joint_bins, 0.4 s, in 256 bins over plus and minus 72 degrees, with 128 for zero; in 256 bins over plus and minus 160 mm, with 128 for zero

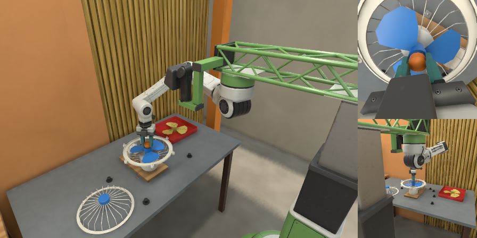R joints 19 101 -113 102 -83 65 133, 718 214 188, 0 0 -100, 80 59 0, 36. Torso joints 448. Base. Camera -91 765 873, 62 -62 -48, -71 -71 -1

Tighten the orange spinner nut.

127 130 126 128 130 126 180 0 128 128 128 128
